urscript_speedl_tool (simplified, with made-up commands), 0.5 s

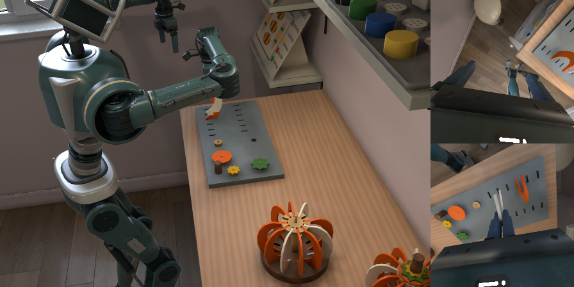R -70 860 1502, 1 100 1, 3 -1 100, 5. L -242 796 1779, 0 100 0, 50 0 -87, 110. Base. Camera 1902, -4 59 81, 100 7 0

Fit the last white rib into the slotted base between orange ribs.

right: speedl(in_tool([-0.064, -0.223, -0.075, -0.01, 0.00, 1.27]), a=5)
right: rq_move(255)
left: speedl(in_tool([0.000, 0.000, 0.000, 0.00, 0.00, 0.00]), a=5)
left: rq_move(0)
set_base([0.000, 0.000, 0.000])
